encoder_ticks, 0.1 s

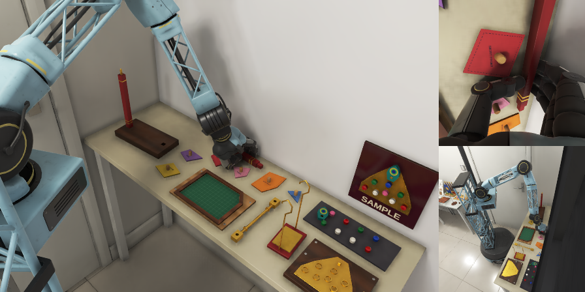R joints 8 63 -27 110 -45 -26 60, 671 -359 760, 40 -21 -89, 78 -42 46, 15, tips 0 13 159, 30 53 179, 0 52 179, -30 52 179. Torso joints 585. Camera -355 -544 1635, 77 19 -61, 25 -97 1
2144,2768,1740,3300,1530,1749,2726,15,0,13,159,30,53,179,0,52,179,-30,52,179,585

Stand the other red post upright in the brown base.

2144,2768,1739,3300,1531,1749,2725,13,0,14,159,30,48,179,0,49,179,-30,49,179,585
